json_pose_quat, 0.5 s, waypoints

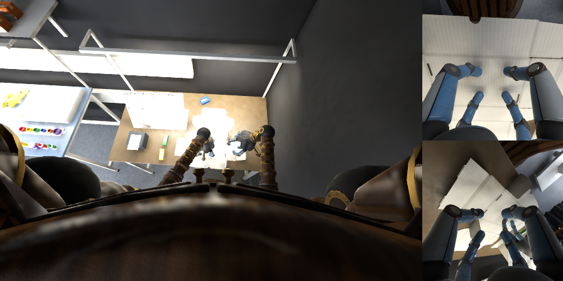R 441 -151 118, 4 47 -88, 9 87 48, 61, tips 0 -40 179, 41 0 179, 0 41 179, -41 0 179. L 437 52 24, 0 0 -100, -70 72 0, 72, tips 0 46 178, 45 0 178, 0 -46 178, -45 0 178. Base. Head 2 69. Camera 89 0 1110, 36 1 -93, 3 -100 0
{"right": {"position": [0.441, -0.151, 0.118], "rotation": [0.006, 0.049, 0.968, 0.245], "gripper": 0.061, "thumb": [0.000, -0.040, 0.179], "index": [0.041, 0.000, 0.179], "middle": [0.000, 0.041, 0.179], "ring": [-0.041, 0.000, 0.179]}, "left": {"position": [0.437, 0.052, 0.024], "rotation": [0.001, 0.376, -0.927, 0.000], "gripper": 0.072, "thumb": [0.000, 0.046, 0.178], "index": [0.045, 0.000, 0.178], "middle": [0.000, -0.046, 0.178], "ring": [-0.045, 0.000, 0.178]}, "base": [0.000, 0.000, 0.000], "head": [0.028, 1.199]}

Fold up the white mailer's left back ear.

{"right": {"position": [0.444, -0.100, 0.103], "rotation": [0.007, 0.192, 0.969, 0.154], "gripper": 0.070, "thumb": [0.000, -0.044, 0.179], "index": [0.045, 0.000, 0.179], "middle": [0.000, 0.046, 0.179], "ring": [-0.046, 0.000, 0.179]}, "left": {"position": [0.464, 0.088, 0.056], "rotation": [-0.019, 0.281, -0.957, 0.064], "gripper": 0.064, "thumb": [0.000, 0.042, 0.179], "index": [0.041, 0.000, 0.179], "middle": [0.000, -0.040, 0.179], "ring": [-0.041, 0.000, 0.179]}, "head": [0.026, 1.198]}
